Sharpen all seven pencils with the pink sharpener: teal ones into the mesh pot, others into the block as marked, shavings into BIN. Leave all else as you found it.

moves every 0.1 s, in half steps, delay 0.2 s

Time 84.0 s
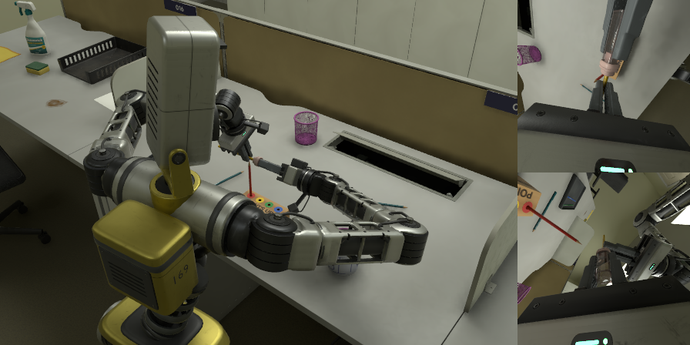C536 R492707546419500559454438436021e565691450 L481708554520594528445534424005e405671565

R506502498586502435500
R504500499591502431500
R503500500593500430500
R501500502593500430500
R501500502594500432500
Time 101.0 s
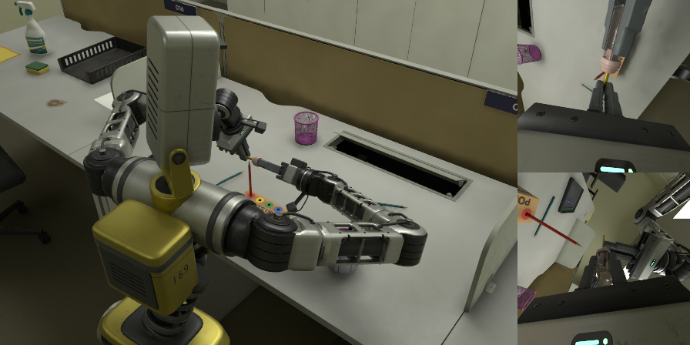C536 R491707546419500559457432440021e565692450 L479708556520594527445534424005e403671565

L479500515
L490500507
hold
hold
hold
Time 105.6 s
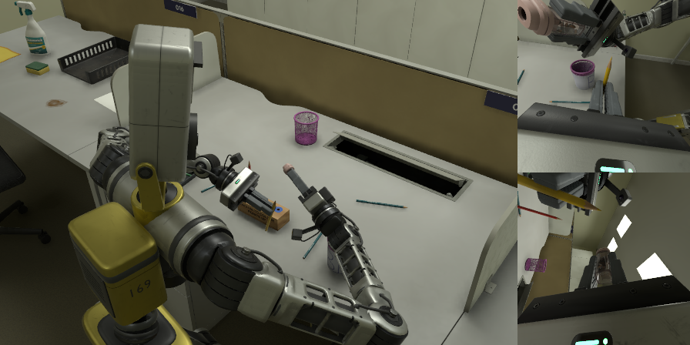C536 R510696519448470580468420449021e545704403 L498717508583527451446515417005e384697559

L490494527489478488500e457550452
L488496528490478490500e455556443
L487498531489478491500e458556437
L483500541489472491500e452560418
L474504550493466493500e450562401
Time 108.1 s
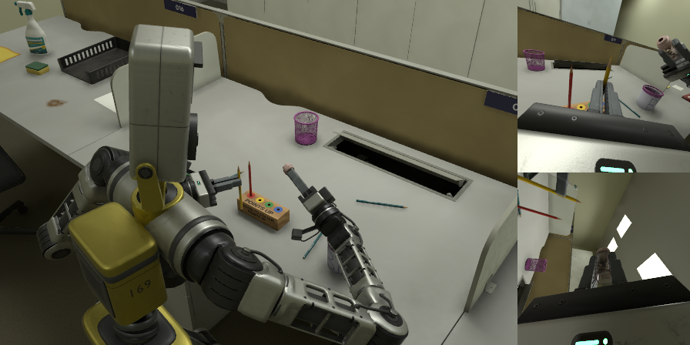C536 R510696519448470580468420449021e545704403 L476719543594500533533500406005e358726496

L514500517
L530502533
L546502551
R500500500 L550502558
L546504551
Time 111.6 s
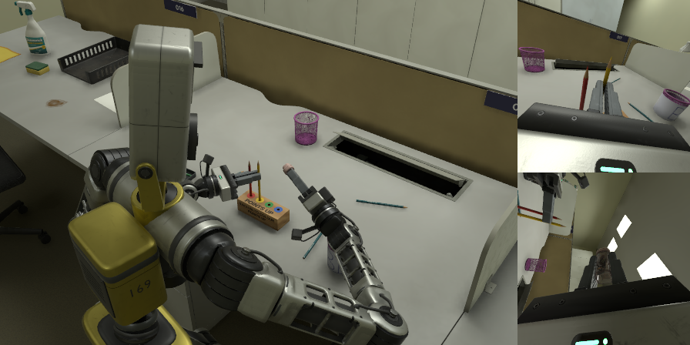C536 R510696519448470580468420449021e545704403 L489727559594500533533500406005e372733511

L500526500
L500516500
L500506500501500502513
hold
L500500500
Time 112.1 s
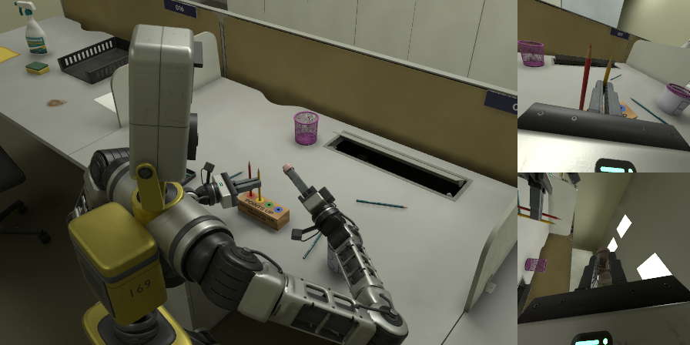C536 R510696519448470580468420449021e545704403 L489733559594500533533500406005e370731514

hold
hold
hold
hold
hold
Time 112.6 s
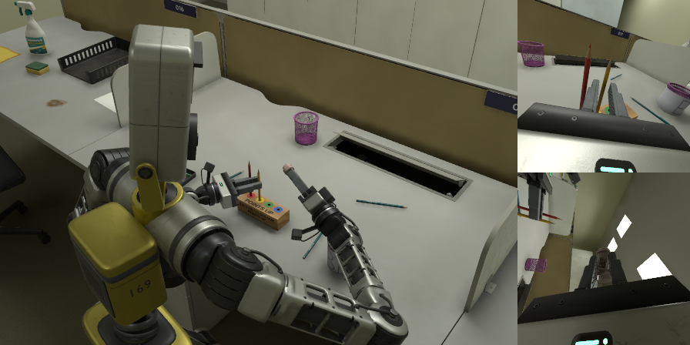C536 R510696519448470580468420449021e545704403 L489733559594500533533500406018e370732514

hold
hold
hold
R500496500508504490500 L488500496
R500490500517510476500 L474500491
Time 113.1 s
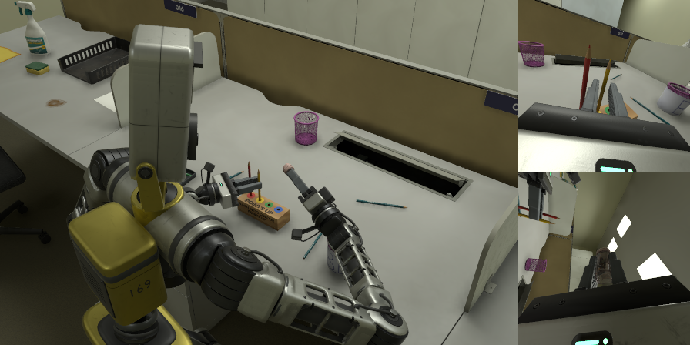C536 R510696519448470580468420449021e545704403 L489733559594500533533500406018e370732514

R500484500529518455500 L459500490497500502500
R502480499541526437500 L445504495492500506500
R502480499546530426500 L435510519481498518500
R501482502549532424500 L432516546467496530500e458462500
R501486502551532423500 L423520564454488539500e473474500
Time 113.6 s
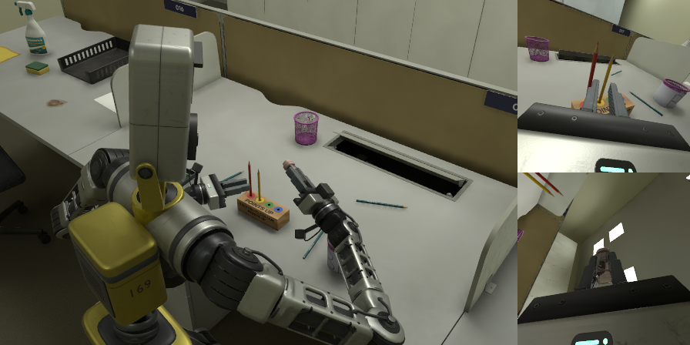C536 R511693519449469580433455440021e544706403 L478734558594506533533497406018e361725513

R503490500550532421500 L409524576448478544522e486484505
R503494498548532422500 L401524582443464545500e495488518
R503500500548532422500 L399522583442454543500e505486538
R503504500550534421500 L398522584444442539500e510482552
R503508500548534422500 L397520582446434535500
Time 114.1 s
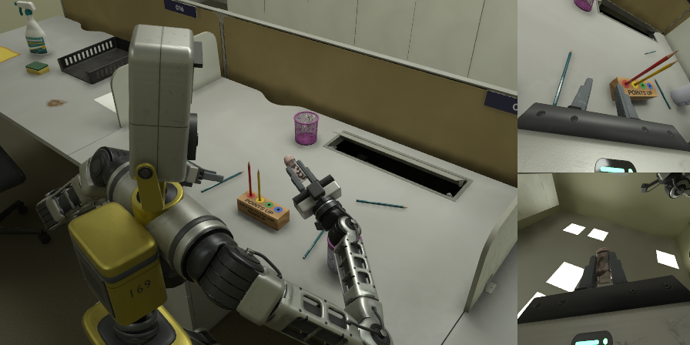C536 R511690519450468580416541464021e539713402 L454739577575556536558472423040e354718515

R503512500548532425500 L398518581446426531500
R501514502544530430500 L399516579448420527500
R500512500533524445500 L400516577451418525500
R502508499522516465500 L402514573453416521500
R500504500512506482500 L405512569455414517500
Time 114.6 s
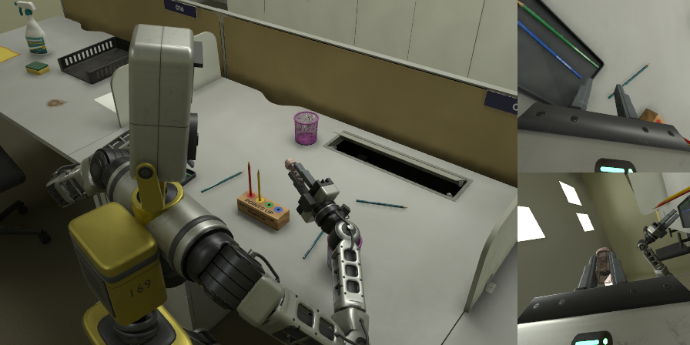C536 R512692519452467581463592515021e531723404 L426744599529590532595471495040e358712531

L411510565457416515500
L429508552466430514500
L448504537475448510500
L471502521486470505500
L489500508497488502500
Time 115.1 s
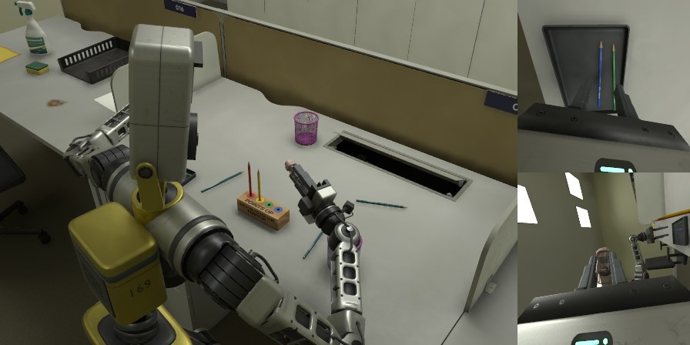C536 R512693519451467581475594524021e529725404 L403747615501600504574496568040e367700549

L497502502
hold
hold
hold
hold
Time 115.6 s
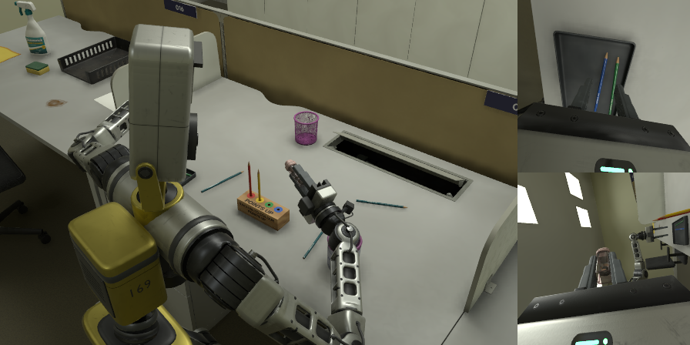C536 R512693519451467581475594524021e529725404 L400747617500600500567500575040e370698552

L502508496500496500472
L500520493500494500500
L499536496
L502546499
L502548499
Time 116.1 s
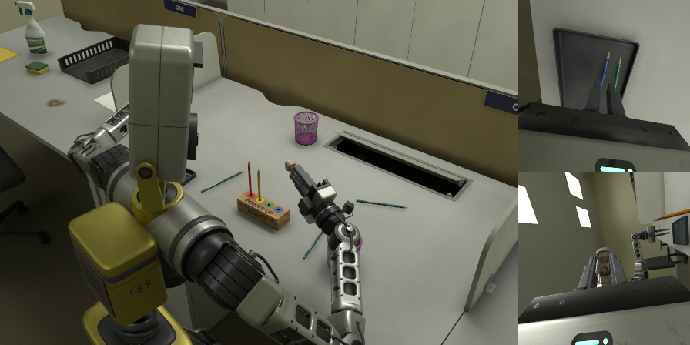C536 R512693519451467581475594524021e529725404 L400750616500600500565500576012e370699551

L500544500
L498530501
L500516500
hold
hold
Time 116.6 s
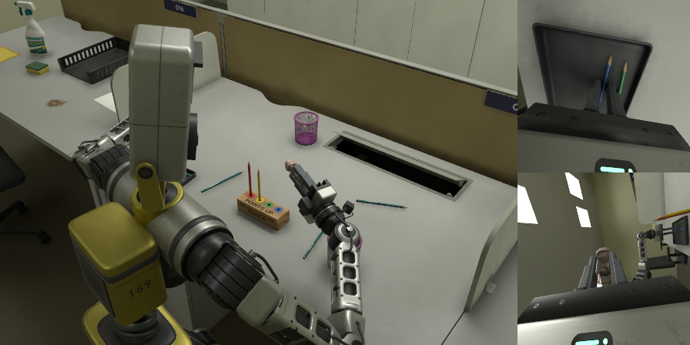C536 R512693519451467581475594524021e529725404 L400761616500600500565500576012e371703550

L500502500500500500488
hold
hold
hold
hold
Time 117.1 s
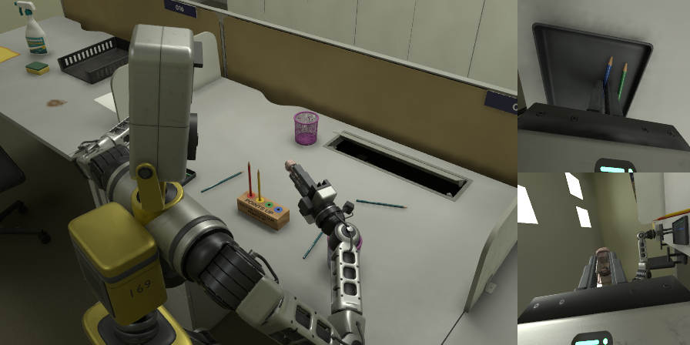C536 R512693519451466581475594524021e529725404 L400761616500600500565500576006e371703550

hold
R500500500506504488500 L500490500
R498502501515508472500 L500474500
R496502501526514450500 L502454499
R493504500535520431500 L509442499500504500500e495482506
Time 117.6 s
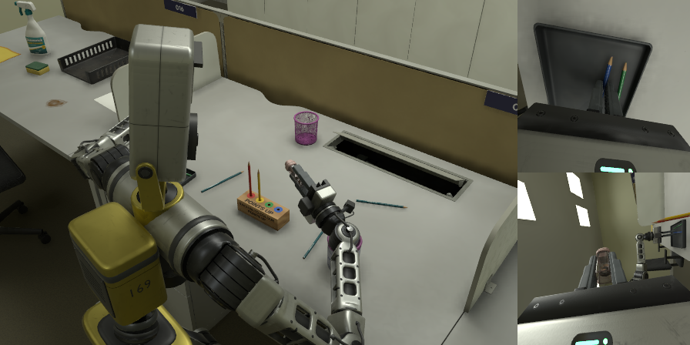C536 R512693519451467580482594528021e529725404 L400760616500600500565500576006e371703550

R493506500541524422500 L529440499502520499500e503486508
R494506502545524417500 L553442495505536497500
R494504502546522416500 L575438492507552495500
R496506501546522416500 L592434489509564496500
R496506501546522416500 L599432484512570496500
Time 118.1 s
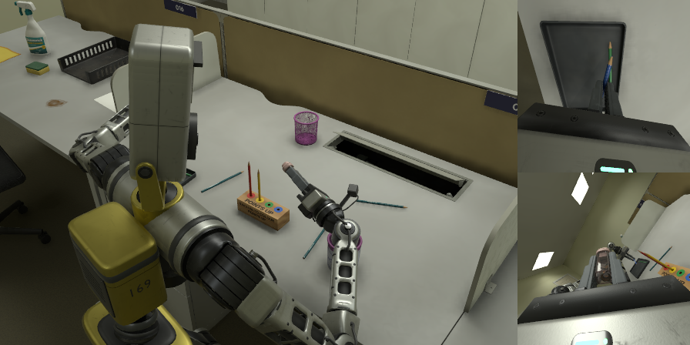C536 R510695519446473580549566556021e525728407 L408744616502600503579497562006e371699552

R494506502546520416500 L600432479514570495500
R494506502546520416500 L599432474515570494500
R494506502546520416500 L600434471517572496500e534488520
R496506501546520416500 L598436465519574499500e538488520
R497506502545518415500 L596438459522574499500e538484520
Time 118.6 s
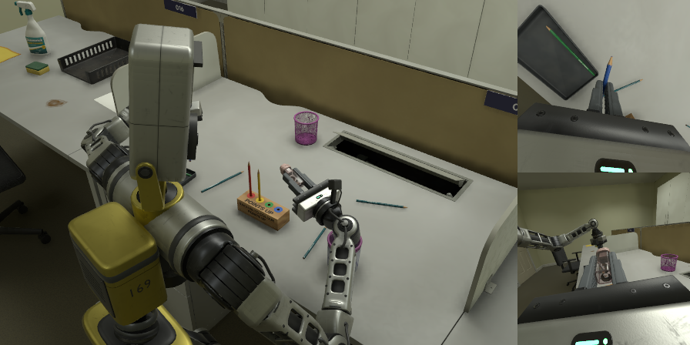C536 R509696519444482581582482554021e522731410 L436725610510599513599490498006e378695558

R495506503544516413500 L594440453522576499500e537482518
R495506503544516413500 L592442447524578500500
R497506502542516414500 L592444440527580500500e539486514
R498506501539516414500 L589448432531582503500e539482514
R497506502538514415500 L584454424534586503500
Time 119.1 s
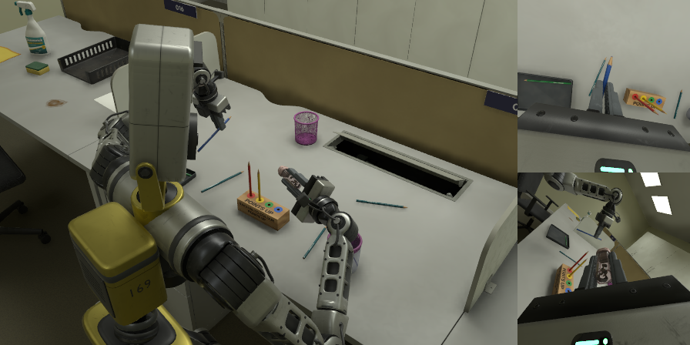C536 R507698520446492584541410517021e519733411 L462708598523595523572500430006e389691563

R497506502534512423500 L576460417538588505500
R498504501523508445500 L568470413541586506500
R500502500513504469500 L562478407542586507500
R500500500507502485500 L551490403546586509500
L540500404547584508500
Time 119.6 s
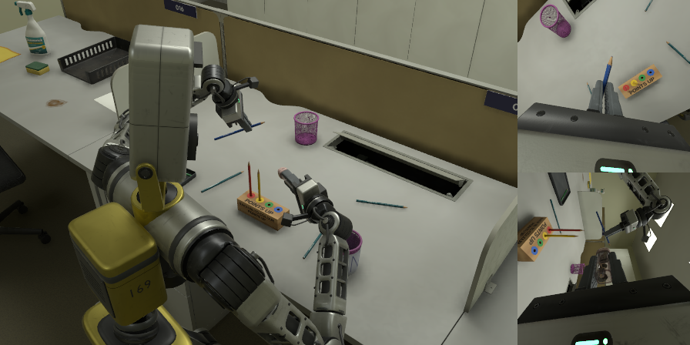C536 R507699521453500588476404487021e519733409 L484697575540587530497534406006e401688566

L529512406546580509500
R498500501 L521520412544572511500
L515518431533550506500
L513512449520530503500
L512506462507514503500
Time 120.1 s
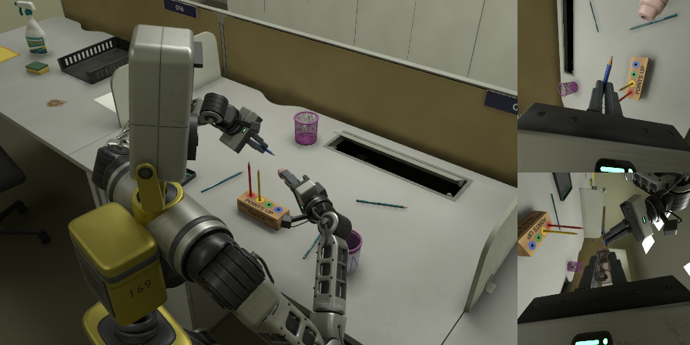C536 R507699521454500589472405485021e519733409 L493699550555577531437563455006e408689566

L512502475501504502500
L508500487
hold
hold
hold
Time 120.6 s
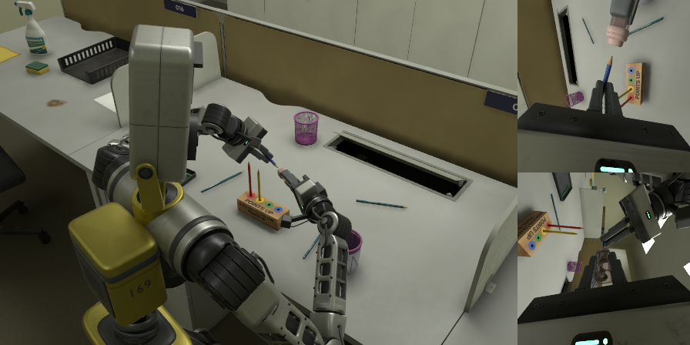C536 R507699521454500589472405485021e519733409 L496700542557577530432564465006e414690565

hold
hold
hold
hold
R500500500505500489500 L501502494
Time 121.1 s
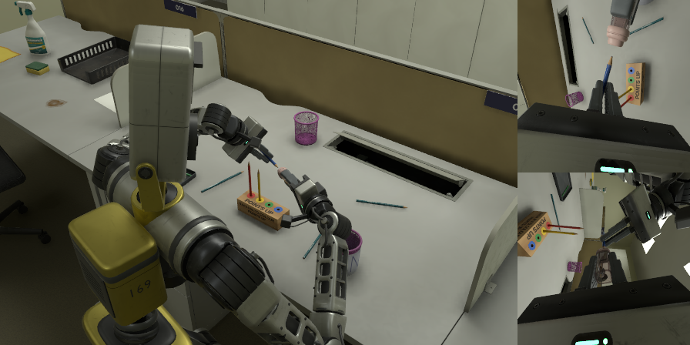C536 R507699521454500589472405485021e519733409 L496700542557577530432564464006e414690565

R500500500511500480500 L504502488
R500500500508500484500 L509500479
R500500500503500493500 L515498472
L516500471
L515500472
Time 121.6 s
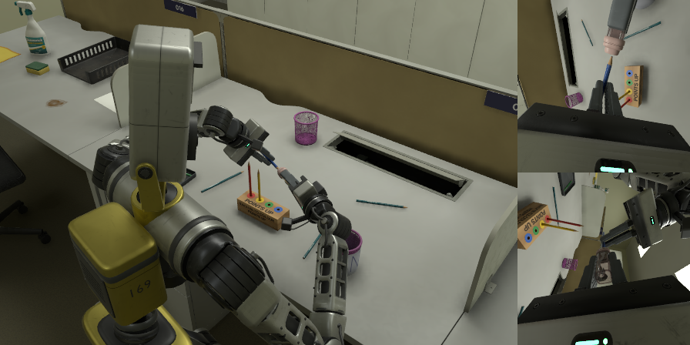C536 R507699521454500589463409480021e519733409 L498700539557577530432564464006e417690565

L513500476e525486497
R500500500 L509500481e517482500
L506500488e512490499
R500500500500500503500 L504500492
R498500501491500521500
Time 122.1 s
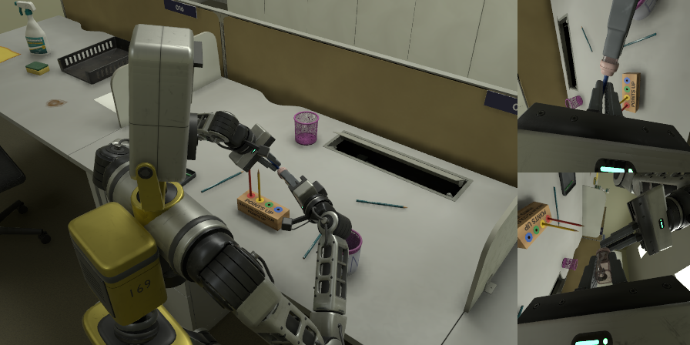C536 R507700521453500589463409480021e519733409 L501700533557577530432564464006e425688564

R500500503478500545500
R498498504463500570500
R498498504453500589500
R498498504450500599500
R500498503449500602500e498502504
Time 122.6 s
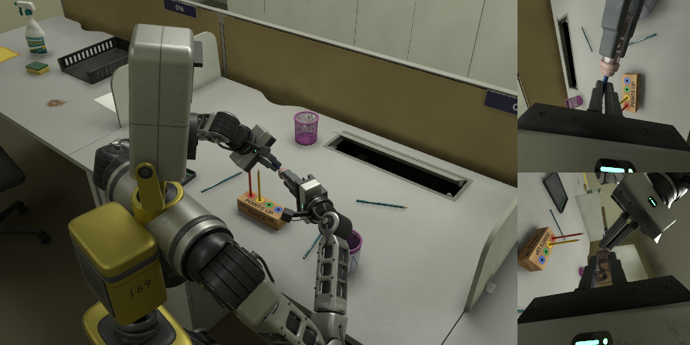C536 R507699520453500588502400501021e520732409 L502700532557577531432564464006e426688564

R500498503448500603500
R500498503448500603500
R501498504449500602500
R501498504449500602500e499502506
R501498504446500601500
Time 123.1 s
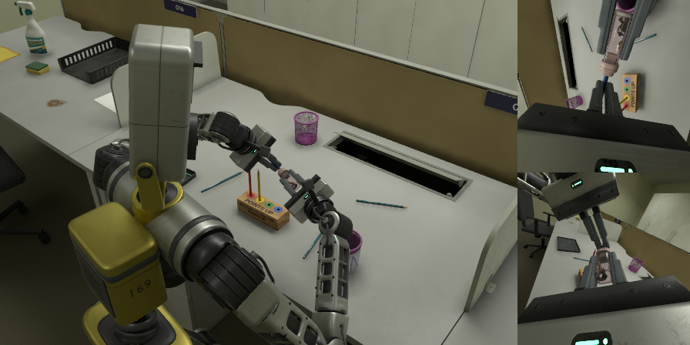C536 R507699520453500588579454542021e520732409 L502700532557577531432564464006e426688564

R501498504446502601500
R501498504449502602500
R501500504449502602500e497502502
R501500504448500603500
R501500504448500603500
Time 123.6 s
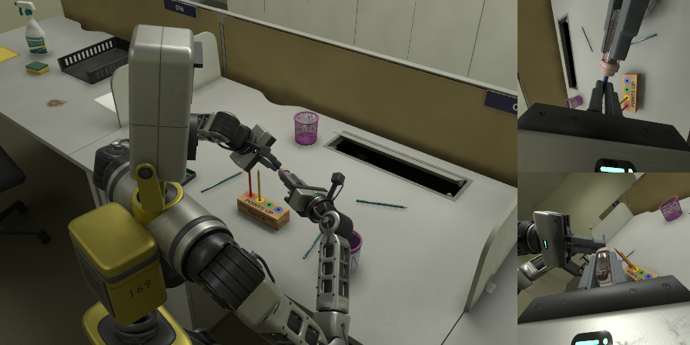C536 R507699520453500588573556539021e521731409 L502700532557577531432564464006e426688564

R501500504448502600500
R501500504448502600500
R500500503446500601500e500500503
R500502503448500603500
R500502503448502603500
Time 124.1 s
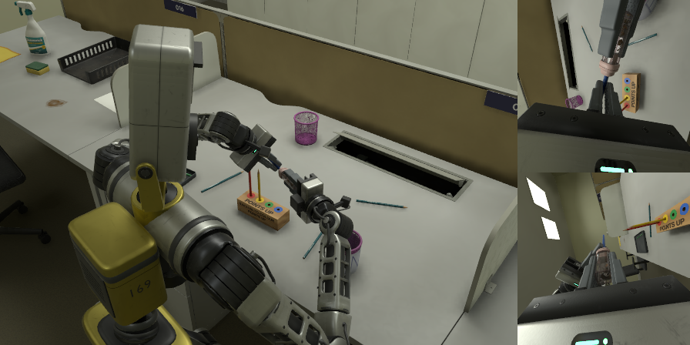C536 R507699521453500588491599495021e522731408 L502700532557576531432564464006e426688564

R500502503448500600500
R500500503448500600500
R500500503446500601500
R500500503446500601500e503498500
R497500502450502599500
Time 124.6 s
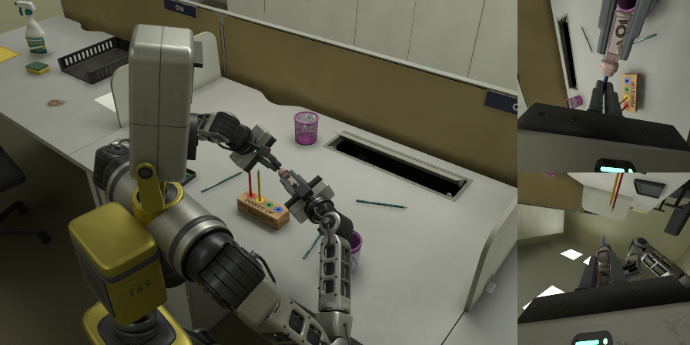C536 R507700520453500588418538456021e523730407 L502700532557577531432564464005e426688564

R497500502459502580500
R498500501472500554500
R500500500495500511500
R503500498517500469500
R504500495535500431500
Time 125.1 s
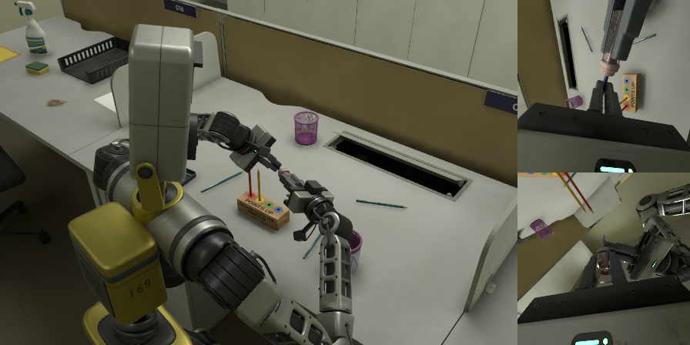C536 R507700520453500588418462457021e524730407 L502700532557577530432564464005e426688564

R505500497546500409500
R503500498550500401500
R504500499550502401500
R503500500550502401500e489508505
R503498500552500400500
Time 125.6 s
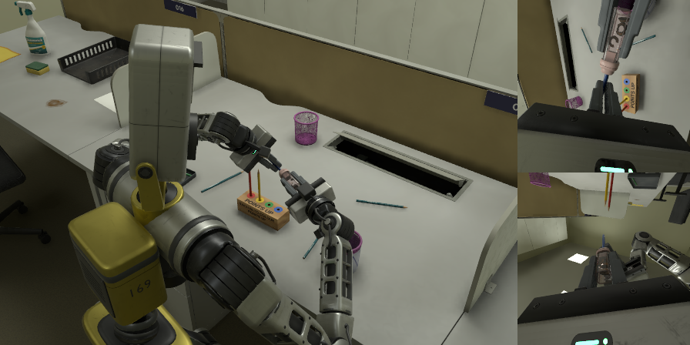C536 R508700519453500588420543458021e523730406 L502700532557577530432564464005e426688564

R501498502552500400500
R501498502552500400500
R503498500552502400500
R502498499552502400500
R500498500552500400500
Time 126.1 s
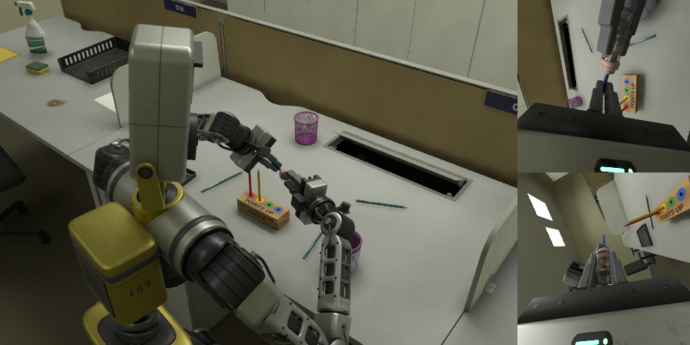C536 R508699520453500588496600497021e521731407 L502700532557576530432564464005e426688564

R500498500552500400500e492506506
R500498500552500400500
R500498500553500402500
R500498500553500402500
R500500500552502400500
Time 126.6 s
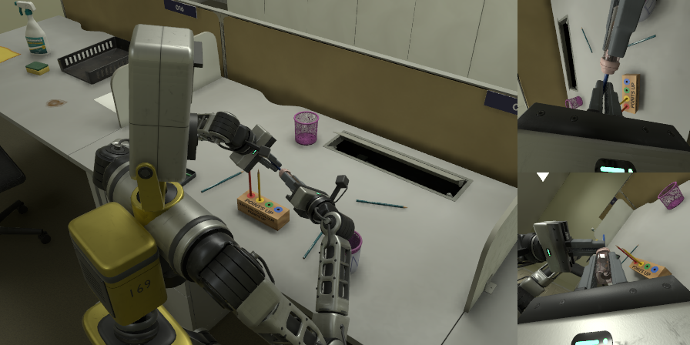C536 R508699519453501588576552540021e520732408 L502700532557576530432564464005e426688564

R500500500552502400500
R500500500552500400500
R500500500552500400500e492504503
R500500500552500400500
R500500500552500400500
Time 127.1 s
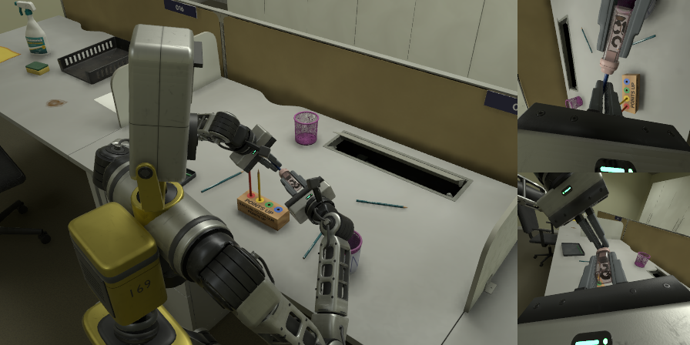C536 R508699519453500588576449540021e520732408 L502700532557577530432564464005e426688564

R500500500552500400500
R498500504552500400500
R496502505550500404500
R496500508541500422500
R496500508530500445500
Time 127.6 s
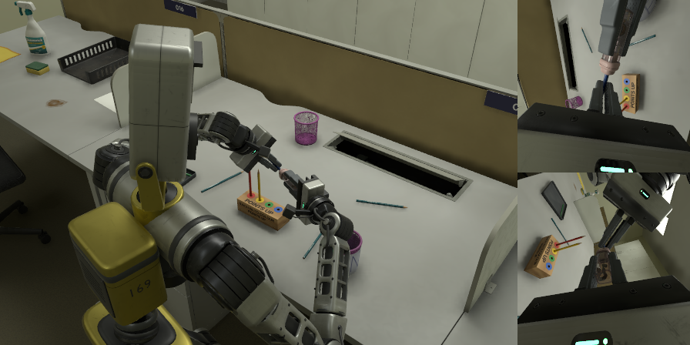C536 R507699520453500588497400498021e519733408 L502700532557577530432564464005e426688564

R498500504515500470500
R498500504505500489500
hold
hold
R497498502489500522500e493506505
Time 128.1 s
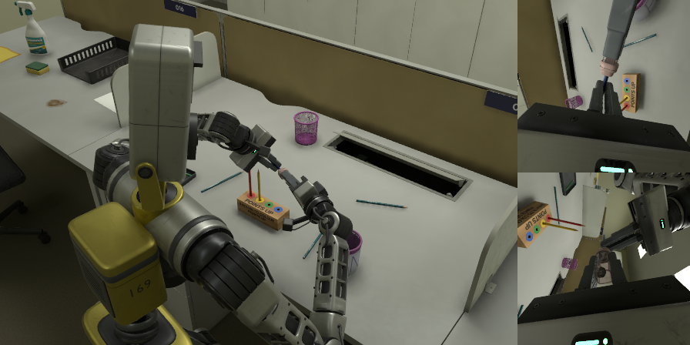C536 R507700520453500588462410480021e519733409 L501700532557577530432564464005e426688564

R497498502477500548500
R497498502463500572500
R498498501452500592500
R498498501448500600500
R500498503448500603500e496502505
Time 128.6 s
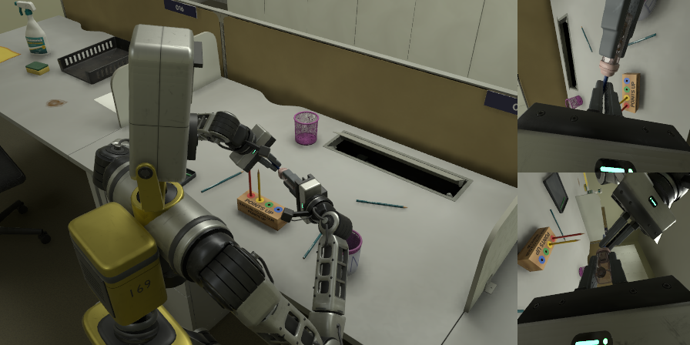C536 R507699520453500588502400501021e519733410 L501700532557577530432564464005e426688564

R500498503448500603500
R500498503448502603500
R500498503448502603500
R500498503448500603500
R500498503448500603500
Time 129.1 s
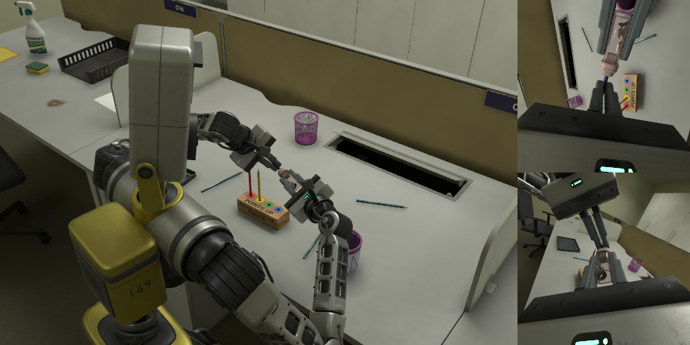C536 R507699520454500589579454541021e519733410 L502700532557577530432564464005e426688564

R501498504448502603500e495502506
R500498503448502603500
R500500503448500603500
R500500503448500603500
R501500504448502603500
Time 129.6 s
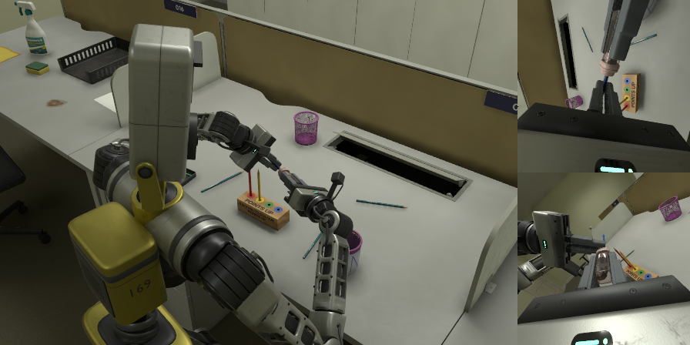C536 R507699521453501588573556538021e519733410 L502700532557576530433564464005e426688564

R500500503448502603500
R500500503448502603500e495504503
R500502503448502603500
R500502503448500603500
R500500503448500603500
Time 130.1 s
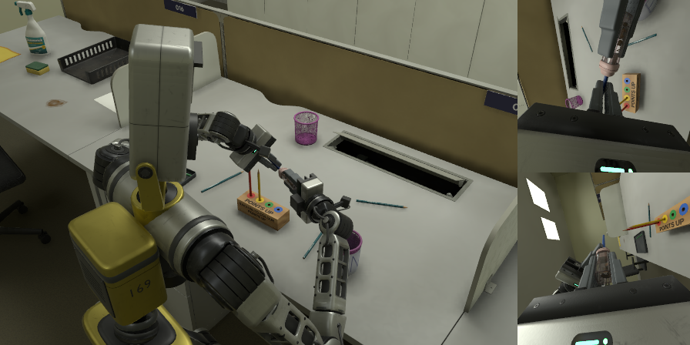C536 R507699521453500588491599495021e519733410 L502700532557576531432564464005e426688564

R500500503448502603500
R498500501448502603500
R498502501448500603500e497502502
R498500501448500603500
R498500501450500599500
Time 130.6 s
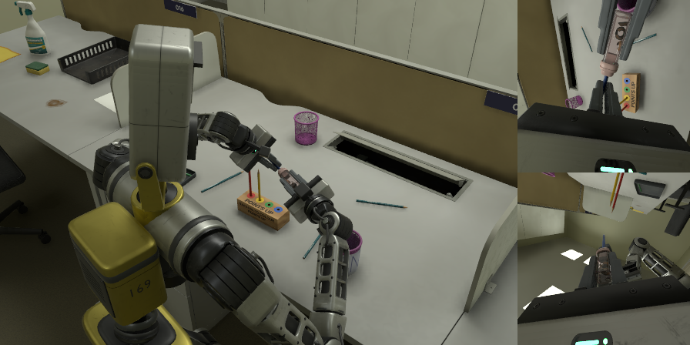C536 R507700520453500588418538457021e519733409 L502700532557577530432564464005e426688564

R498500501459500580500
R500500503472500554500
R500500500500500500500
R502500496528500446500e494504499
R504500495543500416500
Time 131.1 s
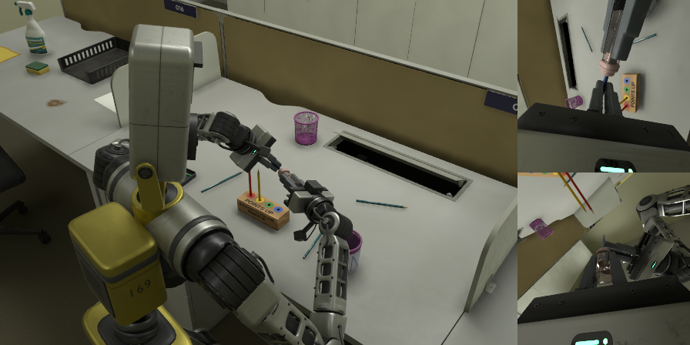C536 R507700520453500588418464456021e519733409 L502700532557577530432564464005e426688564

R505500497550500401500
R505500497552502397500
R503500498554502396500
R503500500554500396500e495502503
R501498502552500397500
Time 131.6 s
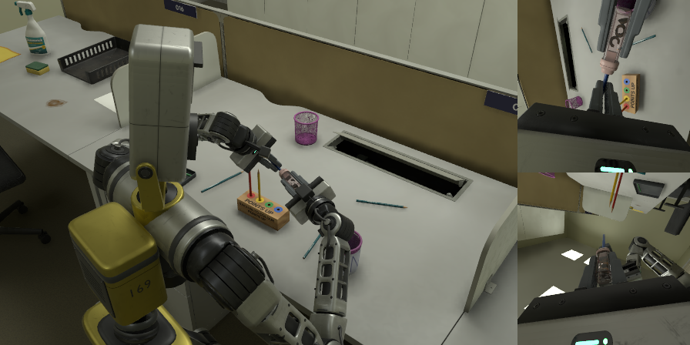C536 R508700519453500588427556461021e519733409 L502700532557577530432564464005e426688564

R501500502552502397500
R501498502554502396500
R500498500554500396500
R500498500554500396500e495504503
R500498500554500396500
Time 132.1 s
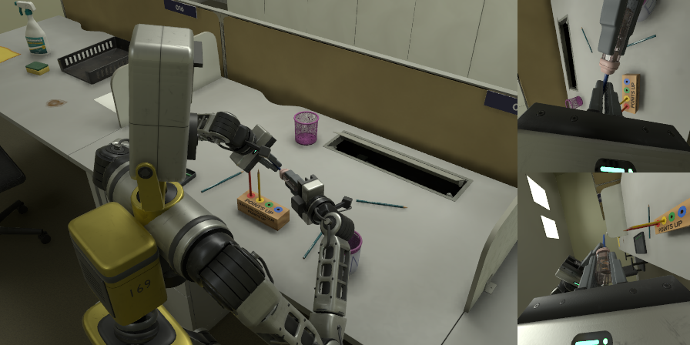C536 R508699519453500588512599506021e519733409 L502700532557576530432564464005e426688564

R500498500554502396500
R500498500554502396500
R500500500554500396500
R500500500554500396500e495502503
R500500500554500396500
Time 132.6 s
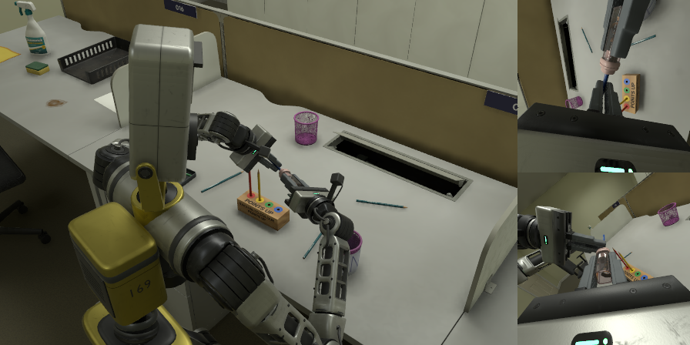C536 R508699519454500589584530544021e518733409 L502700532557576530432564464005e426688564

R500500500552500397500
R500500500552500397500
R499500498554500396500
R500500500554500396500e494504502
R498500504554500396500
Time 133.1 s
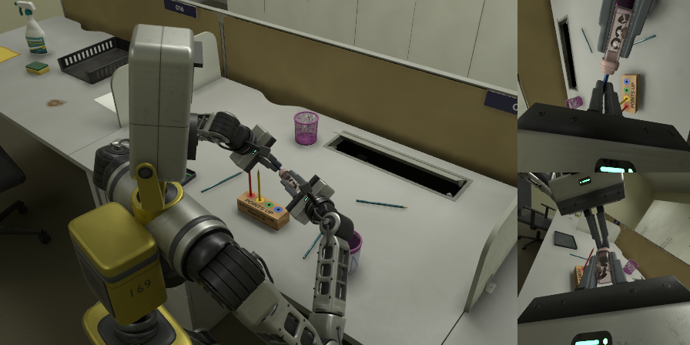C536 R508699519453500588561428533021e518733409 L502700532557577530432564464005e426688564

R496502505554500399500
R497502507548500408500
R497500507537500428500
R496500505507500485500
R497500502476500549500
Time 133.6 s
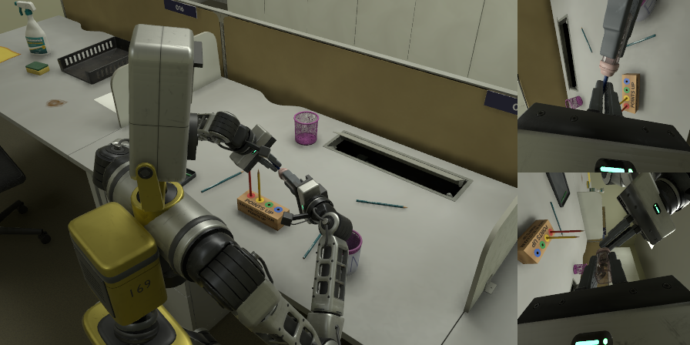C536 R507699520453500588476404487021e517734410 L502700532557577530432564464005e426688564

R497498502458500586500e495504506
R498498504449500602500
R500498503445500607500
R500496503445500607500e496500505
R500498503447500606500
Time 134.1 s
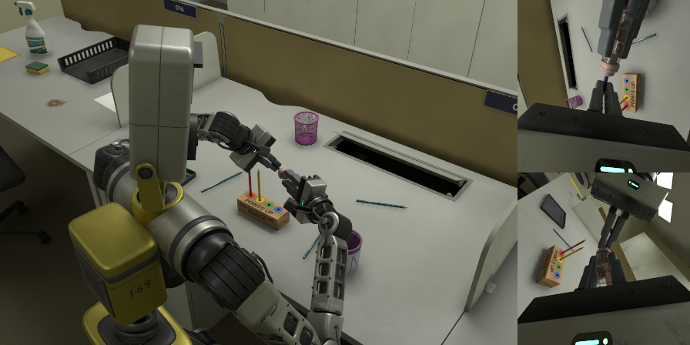C536 R507699520453500589533407517021e517734410 L501700532557577530432564464005e426688564

R498498504447500606500
R500498503445500607500
R500498503445500607500e497502507
R500498503445500607500
R501498504445502607500
